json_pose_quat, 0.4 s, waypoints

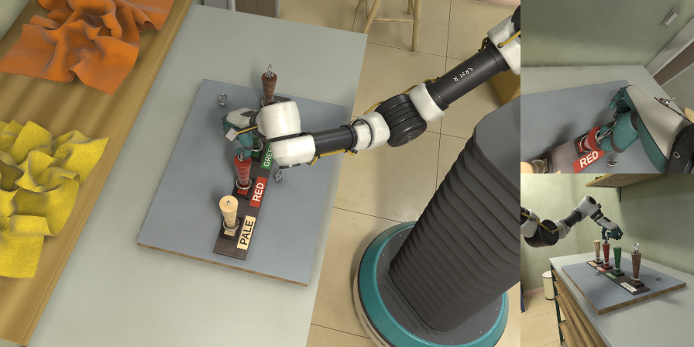R 576 -439 188, 22 -1 -97, -2 -100 0, 21, tips 16 22 106, 17 73 108, 6 43 74, -10 40 66, -21 39 60. Base. Camera 871 155 1162, -27 -44 -86, -85 53 0
{"arm": {"position": [0.576, -0.439, 0.188], "rotation": [0.001, 0.994, -0.012, 0.112], "gripper": 0.021, "thumb": [0.016, 0.022, 0.106], "index": [0.017, 0.073, 0.108], "middle": [0.006, 0.043, 0.074], "ring": [-0.010, 0.040, 0.066], "little": [-0.021, 0.039, 0.060]}, "base": [0.000, 0.000, 0.000]}

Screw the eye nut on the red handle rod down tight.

{"arm": {"position": [0.567, -0.439, 0.188], "rotation": [0.017, 0.981, -0.144, 0.129], "gripper": 0.020, "thumb": [0.017, 0.023, 0.106], "index": [0.017, 0.072, 0.108], "middle": [0.006, 0.044, 0.074]}}
